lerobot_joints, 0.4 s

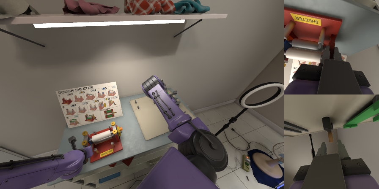R joints 101 15 -37 83 -50 -38 -26, 347 -717 83, -31 -82 -48, 94 -35 0, 38. L joints 122 7 32 118 29 40 112, 484 46 90, 54 -19 -82, 34 94 0, 16. Torso joints 795. Base. Head -42 42. Camera 112 -56 718, 55 -50 -67, -67 -74 0
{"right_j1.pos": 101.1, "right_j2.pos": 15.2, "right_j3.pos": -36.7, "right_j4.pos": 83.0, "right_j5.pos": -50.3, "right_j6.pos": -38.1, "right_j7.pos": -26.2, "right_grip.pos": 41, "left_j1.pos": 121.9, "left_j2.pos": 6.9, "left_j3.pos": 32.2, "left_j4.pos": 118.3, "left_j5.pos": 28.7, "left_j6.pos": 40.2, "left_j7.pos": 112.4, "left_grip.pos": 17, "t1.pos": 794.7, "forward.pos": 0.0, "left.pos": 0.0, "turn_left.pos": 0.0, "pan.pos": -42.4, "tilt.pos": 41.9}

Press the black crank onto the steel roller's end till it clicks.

{"right_j1.pos": 100.1, "right_j2.pos": 15.4, "right_j3.pos": -36.5, "right_j4.pos": 82.5, "right_j5.pos": -50.3, "right_j6.pos": -37.9, "right_j7.pos": -25.9, "right_grip.pos": 41, "left_j1.pos": 122.0, "left_j2.pos": 6.7, "left_j3.pos": 32.3, "left_j4.pos": 118.3, "left_j5.pos": 28.7, "left_j6.pos": 40.4, "left_j7.pos": 112.3, "left_grip.pos": 0, "t1.pos": 794.7, "forward.pos": 0.0, "left.pos": 0.0, "turn_left.pos": 0.0, "pan.pos": -42.3, "tilt.pos": 41.9}
